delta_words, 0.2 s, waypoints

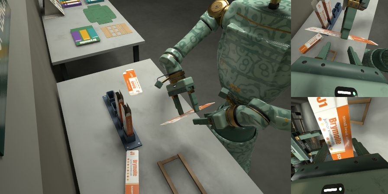R 155 616 576, 32 70 -64, -54 69 48, 77. L 195 597 516, -57 66 50, 78 22 59, 55. Base. Camera 847, -1 68 73, 100 2 0

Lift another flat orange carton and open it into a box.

R down 1 near 2 tipaway 0 close 2 L down 1 near 2 tipaway 0 B494487510
